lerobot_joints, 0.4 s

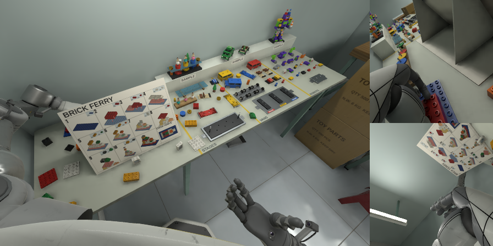R joints -43 20 -24 127 -39 62 -129, 223 -139 334, 12 28 95, 44 85 -30, 104, tips 9 -10 133, 25 112 135, 7 113 135, -11 113 131. L joints 46 63 -118 26 11 75 58, 521 617 27, -13 -7 -99, -49 87 1, 30, tips 14 -18 120, 18 -79 121, 7 -49 68, -11 -46 60. Torso joints 811. Base. Camera 117 7 702, 60 12 -79, 19 -98 0
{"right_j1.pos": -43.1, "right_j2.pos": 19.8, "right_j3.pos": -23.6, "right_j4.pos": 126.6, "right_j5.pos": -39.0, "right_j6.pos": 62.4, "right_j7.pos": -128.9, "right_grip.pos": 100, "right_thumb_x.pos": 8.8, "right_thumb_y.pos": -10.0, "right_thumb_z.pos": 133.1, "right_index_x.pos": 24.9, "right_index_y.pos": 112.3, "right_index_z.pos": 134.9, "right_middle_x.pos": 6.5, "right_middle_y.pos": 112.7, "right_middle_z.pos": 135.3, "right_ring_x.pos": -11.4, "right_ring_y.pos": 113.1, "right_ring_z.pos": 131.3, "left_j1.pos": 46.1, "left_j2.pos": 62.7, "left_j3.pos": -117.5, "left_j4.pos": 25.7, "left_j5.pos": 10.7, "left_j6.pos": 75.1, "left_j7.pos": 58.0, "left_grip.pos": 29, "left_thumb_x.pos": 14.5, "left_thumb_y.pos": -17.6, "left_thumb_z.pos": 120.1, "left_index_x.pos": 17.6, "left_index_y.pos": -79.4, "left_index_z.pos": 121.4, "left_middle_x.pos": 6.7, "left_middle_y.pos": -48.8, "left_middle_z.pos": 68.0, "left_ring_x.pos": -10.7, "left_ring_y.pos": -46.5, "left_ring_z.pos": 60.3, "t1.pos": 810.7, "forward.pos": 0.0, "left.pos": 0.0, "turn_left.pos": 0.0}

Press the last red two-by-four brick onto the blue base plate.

{"right_j1.pos": -42.5, "right_j2.pos": 19.6, "right_j3.pos": -24.0, "right_j4.pos": 127.1, "right_j5.pos": -39.6, "right_j6.pos": 61.2, "right_j7.pos": -128.3, "right_grip.pos": 100, "right_thumb_x.pos": 8.8, "right_thumb_y.pos": -9.9, "right_thumb_z.pos": 133.1, "right_index_x.pos": 24.9, "right_index_y.pos": 112.2, "right_index_z.pos": 134.9, "right_middle_x.pos": 6.5, "right_middle_y.pos": 112.7, "right_middle_z.pos": 135.4, "right_ring_x.pos": -11.4, "right_ring_y.pos": 113.0, "right_ring_z.pos": 131.4, "left_j1.pos": 44.2, "left_j2.pos": 55.7, "left_j3.pos": -136.5, "left_j4.pos": 14.8, "left_j5.pos": 31.2, "left_j6.pos": 81.5, "left_j7.pos": 55.5, "left_grip.pos": 15, "left_thumb_x.pos": 15.3, "left_thumb_y.pos": -25.4, "left_thumb_z.pos": 121.3, "left_index_x.pos": 17.8, "left_index_y.pos": -72.6, "left_index_z.pos": 122.1, "left_middle_x.pos": 6.7, "left_middle_y.pos": -48.4, "left_middle_z.pos": 68.3, "left_ring_x.pos": -10.6, "left_ring_y.pos": -46.2, "left_ring_z.pos": 60.2, "t1.pos": 808.8, "forward.pos": 0.2, "left.pos": 0.2, "turn_left.pos": 0.0}
